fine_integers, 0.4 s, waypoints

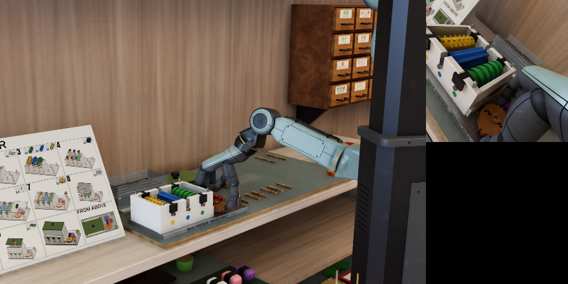R 329 341 47, -10 7 -99, 57 82 0, 43, tips 20 13 149, 19 99 150, 8 53 90, -13 48 80. Base. Camera -1117 628 579, 95 -18 -24, -19 -98 1
32868,34146,4709,-8962,-28906,-527,4300,1966,1346,14861,1928,9855,14970,800,5257,8973,-1337,4848,7978,0,0,0

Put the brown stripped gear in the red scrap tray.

32878,34150,4742,-8968,-28914,-541,3385,1966,1946,14861,1928,9234,14970,802,5259,8985,-1361,4848,8030,-3,-2,-1
